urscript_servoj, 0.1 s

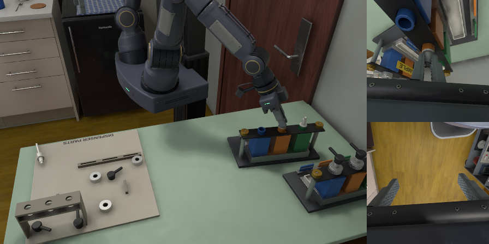R joints 20 -22 18 115 -13 85 -2, 250 -279 305, 0 0 -100, 0 100 0, 110. L joints 69 10 -50 106 20 20 4, -147 646 152, -33 39 -86, -76 -65 -1, 11. Torso joints 533. Base. Camera 510 1196 775, -37 -69 -62, -88 47 1
servoj([0.3539, -0.3888, 0.3164, 2.0037, -0.2312, 1.4908, -0.0419]) # right
rq_move(0) # right
servoj([1.2084, 0.1720, -0.8731, 1.8492, 0.3404, 0.3545, 0.0687]) # left
rq_move(230) # left
set_torso([0.533])
set_base([0.000, 0.000, 0.0000])

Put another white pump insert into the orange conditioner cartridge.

servoj([1.2108, 0.1690, -0.8711, 1.8472, 0.3423, 0.3665, 0.0666]) # left
rq_move(205) # left
set_base([0.000, 0.000, -0.0002])
